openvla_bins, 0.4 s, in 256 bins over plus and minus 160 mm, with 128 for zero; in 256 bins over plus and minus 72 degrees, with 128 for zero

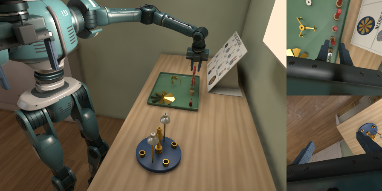R -263 -53 457, 1 85 53, 56 -44 70, 110. L 295 -153 1095, 8 69 72, 96 15 -24, 27. Base. Camera 598, -1 -85 -53

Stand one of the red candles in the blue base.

128 128 128 128 128 128 255 128 135 131 127 128 128 62 128 128 128
